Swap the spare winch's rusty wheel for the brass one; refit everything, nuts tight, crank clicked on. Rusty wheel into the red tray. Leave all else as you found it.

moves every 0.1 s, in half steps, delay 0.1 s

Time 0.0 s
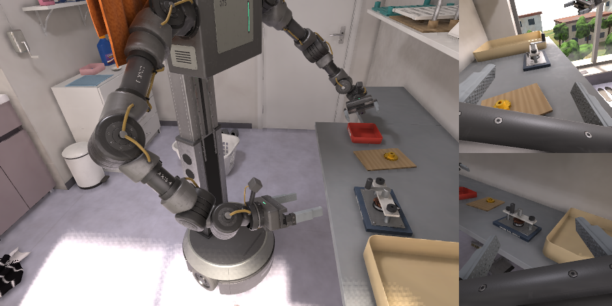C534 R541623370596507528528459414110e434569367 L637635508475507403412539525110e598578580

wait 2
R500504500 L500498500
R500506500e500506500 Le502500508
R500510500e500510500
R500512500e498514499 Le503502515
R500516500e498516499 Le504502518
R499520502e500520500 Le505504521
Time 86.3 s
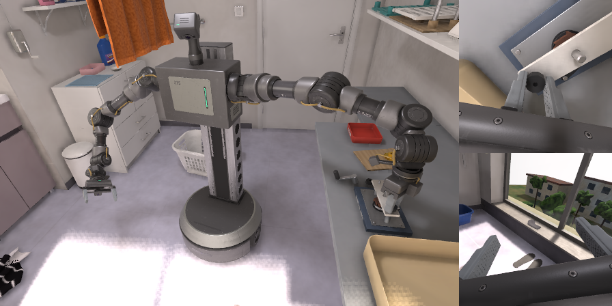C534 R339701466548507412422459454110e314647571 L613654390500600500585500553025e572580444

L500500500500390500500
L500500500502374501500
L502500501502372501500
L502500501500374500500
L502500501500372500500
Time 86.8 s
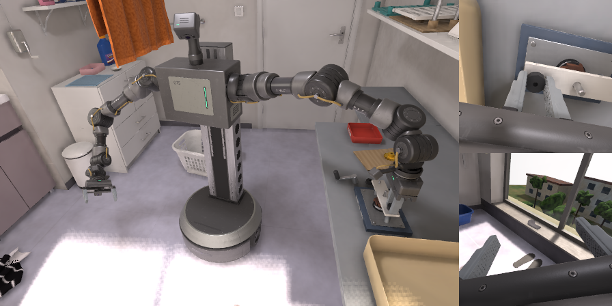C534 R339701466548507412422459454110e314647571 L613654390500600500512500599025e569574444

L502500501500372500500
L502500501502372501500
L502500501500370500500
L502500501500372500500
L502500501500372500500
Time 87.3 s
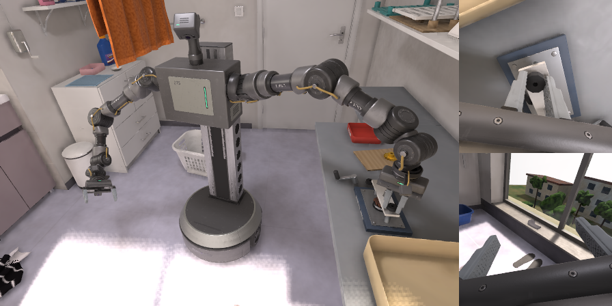C534 R339701466548507412422459454110e314647571 L613654390500600500420500559025e569569445

L501500503500372500500
L501500503500372500500
L501500503500372500500
L499500502500372500500
L499500502500372500500
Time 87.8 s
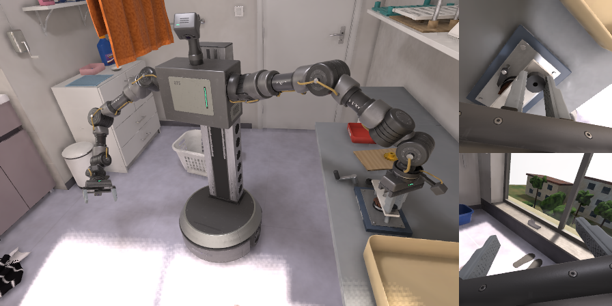C534 R339701466548507412422459454110e314647571 L613654390500600500408500460025e570568447

L499500502500372500500
L499500502500372500500
L499500502500370500500
L499500502502372501500
L499500502502372501500
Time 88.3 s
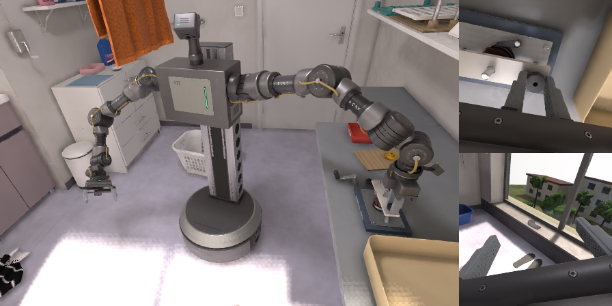C534 R340701466548507412422459454110e314647570 L613654390500600500489500401025e572571447

L499500502500372500500
L499500502500372500500
L499500502500372500500
L500500500500372500500e496518491
L500500500500372500500e499506497
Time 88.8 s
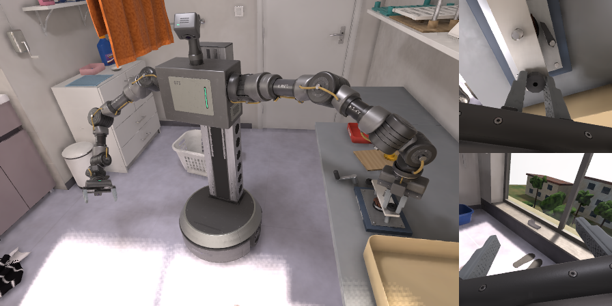C534 R340701466548507412422459454110e314647571 L613654390500600500580500441025e571577444

L500500500500372500500e500498500
L500500500500370500500e500500500
L500500500500372500500e500500500
L500498500500398500500
L500492500500440500500
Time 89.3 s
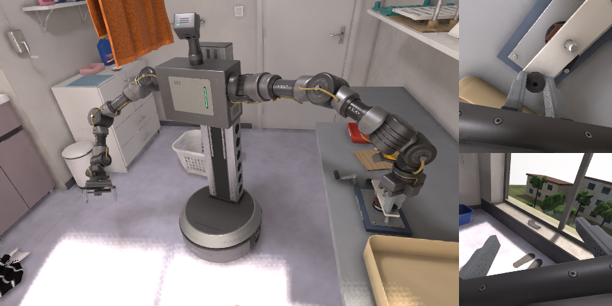C534 R339701466548507412422459454110e314647571 L613654390500600500592500539025e571578444

L500492500
L500492500
hold
hold
hold
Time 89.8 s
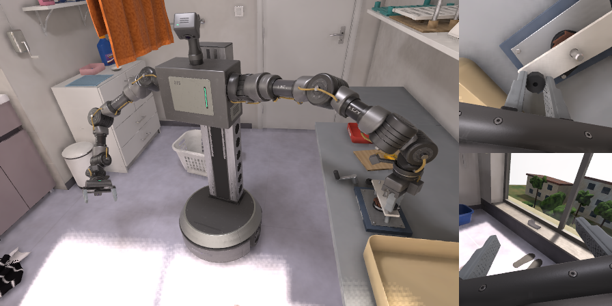C534 R339701466548507412422459454110e314647571 L613653390500600500585500553025e570578443

L500498500
L498494499500504500500
L484488496500526500500
L466484491500552500500
L443486483500578500500
L429494480500594500500
L425512480500604500500
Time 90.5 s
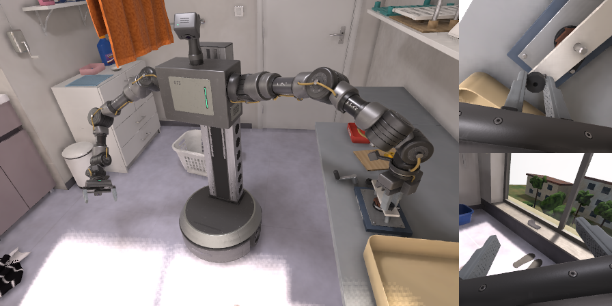C534 R340701466548507412422459454110e314647571 L608651388500600500596500527025e569573444

L427528479499610502500
L439546483499608502500
L445558484500608500500
L451566485500606500500
L453564486500600500500e473508479
